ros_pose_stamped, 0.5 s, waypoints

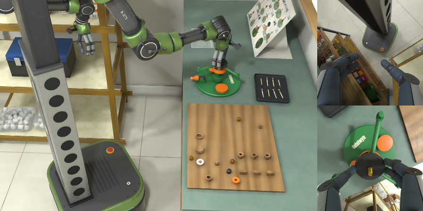R 634 -195 973, -1 -1 -100, -83 -56 2, 60, tips 0 -39 145, 12 38 146, -12 38 147. L 117 189 961, -9 -39 -92, -24 90 -36, 49, tips 0 34 146, 12 -32 146, -12 -33 147. Base. Camera -291 -1390 2118, 33 64 -69, 89 -46 -1
right_pose: {position: {x: 0.6344, y: -0.1949, z: 0.9734}, orientation: {x: 0.884, y: -0.466, z: -0.004, w: 0.007}}
right_gripper: {position: 0.0598}
right_thumb: {thumb_x: 0.0000, thumb_y: -0.0390, thumb_z: 0.1450}
right_index: {index_x: 0.0115, index_y: 0.0381, index_z: 0.1465}
right_middle: {middle_x: -0.0115, middle_y: 0.0376, middle_z: 0.1466}
left_pose: {position: {x: 0.1166, y: 0.1890, z: 0.9612}, orientation: {x: 0.111, y: -0.972, z: 0.193, w: 0.070}}
left_gripper: {position: 0.0492}
left_thumb: {thumb_x: 0.0000, thumb_y: 0.0337, thumb_z: 0.1456}
left_index: {index_x: 0.0115, index_y: -0.0324, index_z: 0.1462}
left_middle: {middle_x: -0.0115, middle_y: -0.0329, middle_z: 0.1467}
base: {forward: 0.0000, left: 0.0000, turn_left: 0.000}

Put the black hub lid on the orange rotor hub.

right_pose: {position: {x: 0.6346, y: -0.1949, z: 0.9733}, orientation: {x: 0.884, y: -0.467, z: 0.000, w: 0.000}}
right_gripper: {position: 0.0718}
right_thumb: {thumb_x: 0.0000, thumb_y: -0.0458, thumb_z: 0.1450}
right_index: {index_x: 0.0115, index_y: 0.0445, index_z: 0.1468}
right_middle: {middle_x: -0.0115, middle_y: 0.0440, middle_z: 0.1469}
left_pose: {position: {x: 0.1167, y: 0.1882, z: 0.9613}, orientation: {x: 0.109, y: -0.973, z: 0.192, w: 0.068}}
left_gripper: {position: 0.0498}
left_thumb: {thumb_x: 0.0000, thumb_y: 0.0340, thumb_z: 0.1456}
left_index: {index_x: 0.0115, index_y: -0.0327, index_z: 0.1462}
left_middle: {middle_x: -0.0115, middle_y: -0.0335, middle_z: 0.1467}
base: {forward: 0.0000, left: 0.0004, turn_left: 0.000}
